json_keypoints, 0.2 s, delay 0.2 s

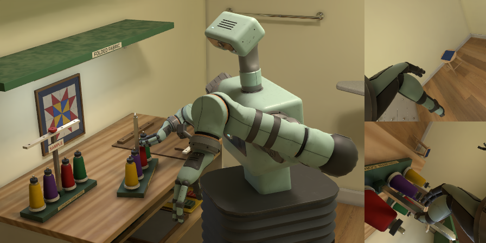R 290 -419 161, 86 -40 -33, 41 91 -3, 25, tips 13 20 105, 18 58 105, 3 58 105. L 409 522 394, 0 0 -100, -71 -71 0, 81, tips 13 10 103, 18 -89 104, 3 -90 105. Base. Camera 705 1481 948, -27 -90 -34, -95 30 -3
{"right": {"points": [186.9, -370.9, 201.0, 280.5, -439.1, 162.2, 298.9, -398.0, 160.6], "thumb": [12.7, 20.4, 104.9], "index": [18.2, 57.8, 105.2], "middle": [3.4, 58.2, 105.5]}, "left": {"points": [409.1, 521.6, 514.2, 373.7, 486.0, 394.2, 444.7, 557.2, 394.2], "thumb": [12.7, 10.3, 103.3], "index": [17.8, -89.0, 104.3], "middle": [3.5, -89.5, 105.2]}, "base": [0.0, 0.0, 0.000]}

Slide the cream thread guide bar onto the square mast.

{"right": {"points": [167.2, -362.3, 227.8, 261.2, -430.4, 189.9, 279.5, -389.3, 188.2], "thumb": [12.8, 20.1, 104.9], "index": [18.1, 57.3, 105.2], "middle": [3.7, 58.5, 105.4]}, "left": {"points": [408.3, 522.2, 514.1, 372.8, 486.6, 394.1, 443.8, 557.8, 394.1]}, "base": [-0.1, 0.1, 0.000]}
